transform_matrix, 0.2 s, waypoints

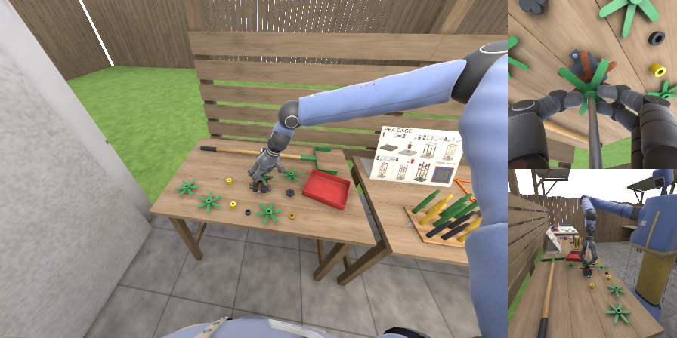R 720 -20 100, 18 26 -95, -64 77 9, 19, tips 0 -26 158, 15 17 160, -15 15 161. Base. Head 1 43. Camera 140 -3 689, 73 2 -69, 2 -100 0
matrix: -0.749 -0.637 0.183 0.720 -0.588 0.765 0.261 -0.020 -0.306 0.088 -0.948 0.100; gripper: 0.019; thumb: 0.000 -0.026 0.158; index: 0.015 0.017 0.160; middle: -0.015 0.015 0.161
base: 0.000 0.000 0.000
head: 0.022 0.750

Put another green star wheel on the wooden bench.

matrix: -0.748 -0.638 0.183 0.721 -0.588 0.765 0.262 -0.019 -0.307 0.088 -0.948 0.115; gripper: 0.004; thumb: 0.000 -0.013 0.152; index: 0.015 0.004 0.154; middle: -0.015 0.002 0.153
head: 0.020 0.751
